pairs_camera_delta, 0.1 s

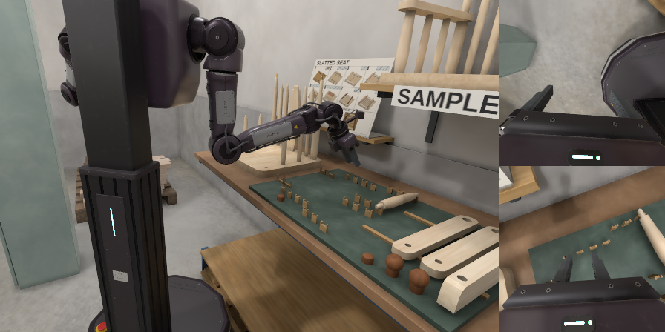R 369 -17 993, 51 76 40, 22 33 -92, 36. L -547 204 1177, -25 90 35, 84 39 -38, 110. Base. Camera 1162, 3 -95 -32

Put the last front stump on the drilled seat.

R: position x=+46 y=+11 z=-29 rotation rx=+0.5 ry=-1.9 rz=-1.5 | L: position x=+0 y=+0 z=+0 rotation rx=+0.0 ry=+0.0 rz=+0.1 | base forward=+0 left=+0 turn_left=+0.0
